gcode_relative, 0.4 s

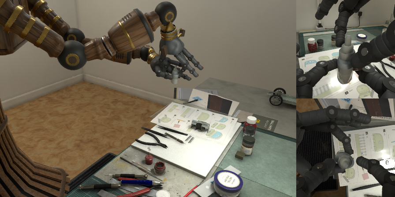R 718 -126 927, 27 23 -94, 72 -69 4, 33, tips 0 -26 145, 23 100 131, 0 25 147, -23 100 131. L 718 -117 894, 31 -93 -17, -95 -32 0, 18, tips 0 19 144, 23 -77 145, 0 -17 146, -23 -77 145. Camera 431 -1038 1239, 17 89 -42, 98 -19 2

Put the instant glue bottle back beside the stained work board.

T1 G91 G1 X0.0 Y0.4 Z-3.4 A0.0 B0.0 C0.0 S22.9
T1 M100 (thumb) 0.0 7.5 0.1
T1 M100 (index) 0.0 -1.0 1.0
T1 M100 (middle) 0.0 -5.0 -0.9
T2 G91 G1 X-0.1 Y0.0 Z0.0 A0.0 B0.0 C0.0 S3.9
